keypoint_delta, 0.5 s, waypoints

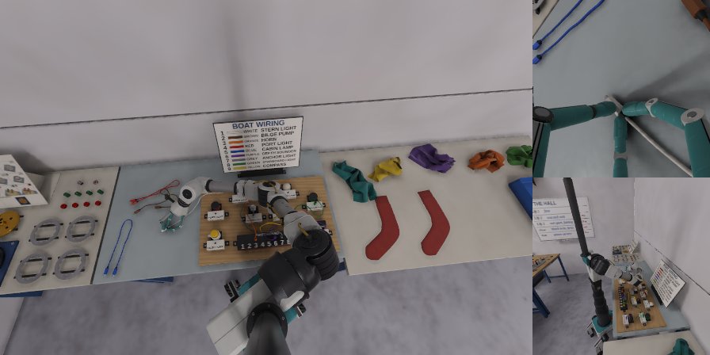R -510 1100 286, -59 70 -40, 58 71 40, 8, tips 0 -13 200, 8 3 199, -8 3 199. Base. Camera 1100, 0 89 46, 100 0 0

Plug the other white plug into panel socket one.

R500490500505506503495494497t500502500i494500498m505499498 B500501500
